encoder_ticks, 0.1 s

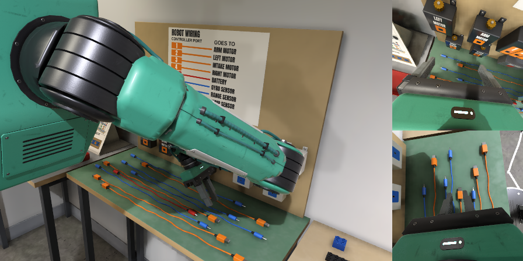R joints 56 25 -90 97 -135 114 -21, 501 -173 871, 5 -58 -81, -100 -9 0, 26. L joints 84 58 -105 123 -141 70 -94, 574 278 1024, 57 9 -82, 13 -99 -1, 110. Torso joints 761. Base. Camera -146 -589 1385, 75 57 -35, 62 -79 5
2691,2331,1020,3157,513,3340,1811,26,3008,2713,855,3453,449,2844,979,110,761,0,0,2048

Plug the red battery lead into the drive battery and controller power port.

2708,2319,973,3117,556,3297,1869,26,3008,2713,856,3454,450,2844,979,110,761,0,0,2048
